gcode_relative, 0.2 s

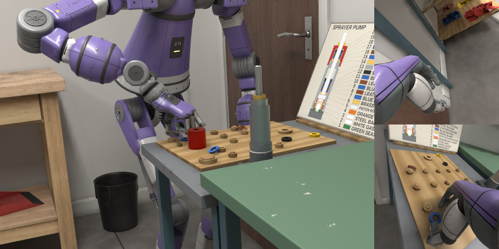R 323 -203 788, -10 18 -98, 87 48 0, 22, tips 17 21 107, 17 72 107, 6 44 74, -10 40 66. L 197 276 435, 0 0 -100, -100 1 0, 34, tips 15 -22 124, 21 -72 125, 4 -71 126, -12 -72 122. Base. Camera 1365 -990 1121, -78 59 -22, 62 78 -7

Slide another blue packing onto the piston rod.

T1 G91 G1 X0.3 Y-0.1 Z-0.9
T2 G91 G1 X0.0 Y0.0 Z0.0 A0.0 B0.0 C0.0 S34.4
